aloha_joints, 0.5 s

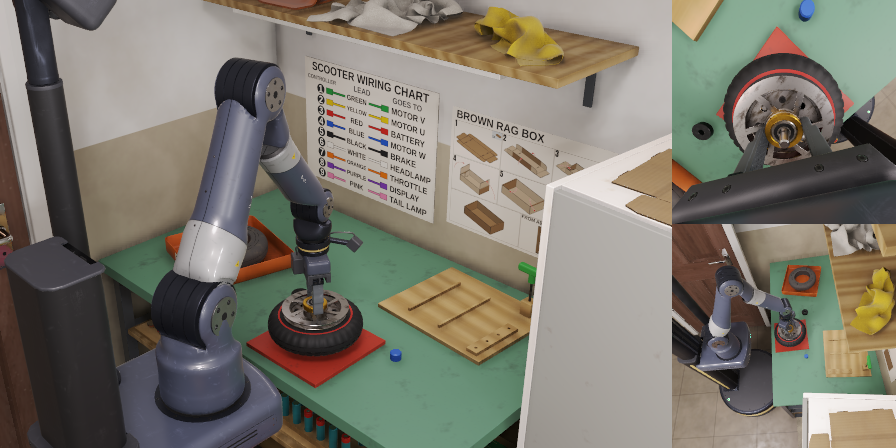R joints -16 36 106 -1 38 48, 420 104 112, 0 -1 -100, -52 -85 0, 49. Torso joints 552. Base. Camera -595 -1011 1060, 62 64 -45, 72 -70 -1
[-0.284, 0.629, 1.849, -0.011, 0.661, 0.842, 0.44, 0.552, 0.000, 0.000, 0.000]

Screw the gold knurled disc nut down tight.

[-0.277, 0.625, 1.856, 0.008, 0.651, 1.812, 0.34, 0.552, 0.000, 0.000, 0.000]
